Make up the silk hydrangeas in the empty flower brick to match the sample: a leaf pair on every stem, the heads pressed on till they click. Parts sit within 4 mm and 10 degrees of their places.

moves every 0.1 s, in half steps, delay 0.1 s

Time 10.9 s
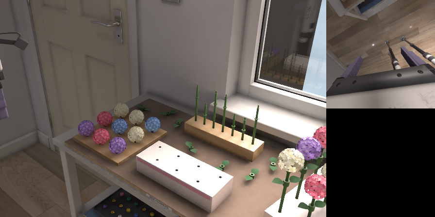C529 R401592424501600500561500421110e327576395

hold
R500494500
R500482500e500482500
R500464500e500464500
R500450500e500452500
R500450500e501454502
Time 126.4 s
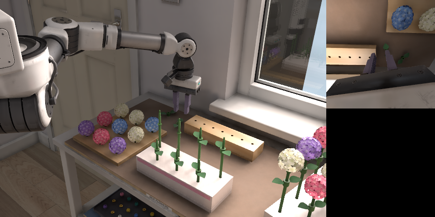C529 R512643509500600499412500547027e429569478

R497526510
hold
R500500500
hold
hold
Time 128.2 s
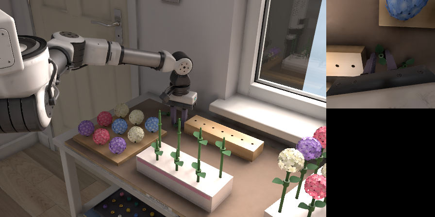C529 R512657512500600500409500541027e432576478

hold
hold
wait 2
R500480497
R500460490500496500500
R499442472500490500500
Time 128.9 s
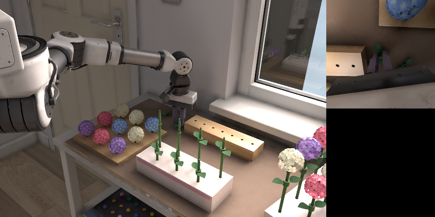C529 R512654512500600500409500541013e431574478

R499436452500484500500e477468500
R497430433499478502500
R497430423500474500500
R496430418500472500500
R496430418498472499500
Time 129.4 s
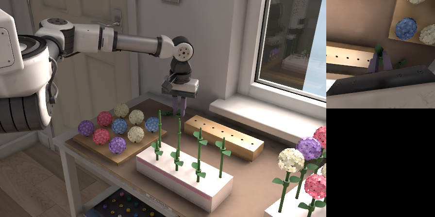C529 R511637497500600501403500524013e424563477

R498430419497472500500
R497430420497472500500
R498428419499472502500
R498430419500472500500
R496432418500470500500
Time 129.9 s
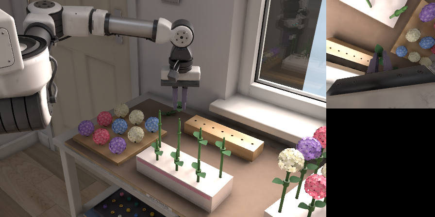C529 R511617474500600501400500497013e421551475

R496438415497470500500
R495454409497468500500
R498472406500468500500
R499488422500474500500
R499498444500482500500
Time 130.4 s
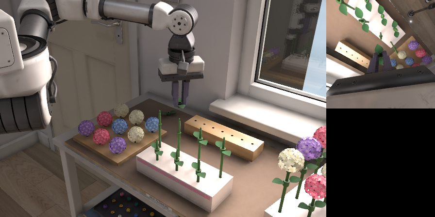C529 R510607453500600501404500472013e423541473

R499504472497490500500
R500502490
hold
hold
hold
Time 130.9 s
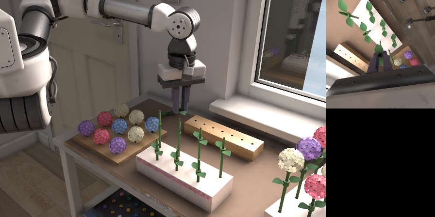C529 R510607448500600500406500466013e423540472

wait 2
R499514502
R500528503
R499530502
R499522502e501518506
R499516502
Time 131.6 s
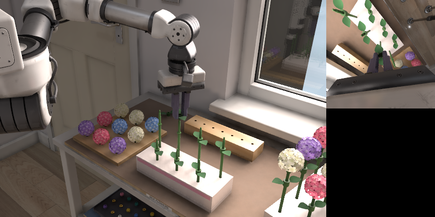C529 R509612448500600500406500466013e424543473

R500514500
hold
hold
R500500500
hold
R500504500
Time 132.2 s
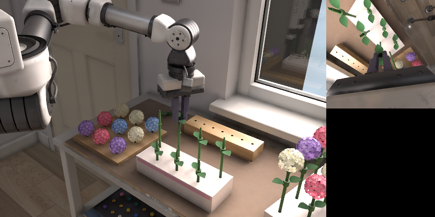C529 R509614448500600500406500466013e424545474

R500520500
R500538500
R500546500
R500542500501500498511
R500526500
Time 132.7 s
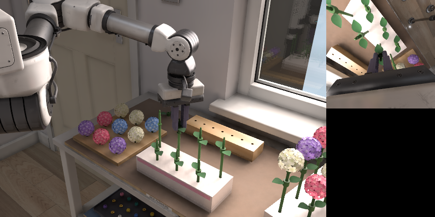C529 R510622448500600500406500466013e425548475

R498510499
hold
hold
hold
hold
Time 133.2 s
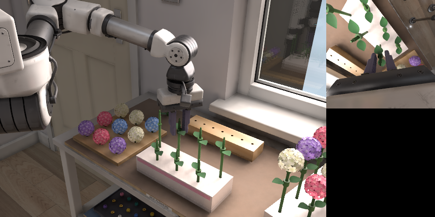C529 R509624448500600500406500466024e425549475

R502478501
R500454503500500500503
R499436514500508500500
R497440530499518502500
R497482558499532502500
